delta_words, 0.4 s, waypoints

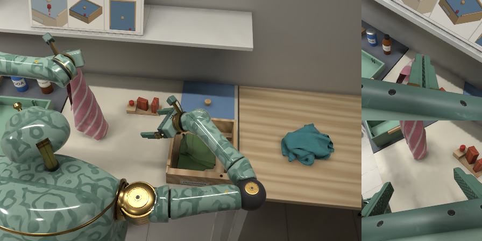R -86 1012 836, -76 53 38, 45 -1 89, 109. L -364 781 940, -19 44 88, 96 -8 25, 2. Base. Camera 1213, 1 77 64, 100 -2 0

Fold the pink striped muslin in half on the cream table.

R right 0 L left 3 up 2 away 6 ccw 10 tipleft 1 close 2
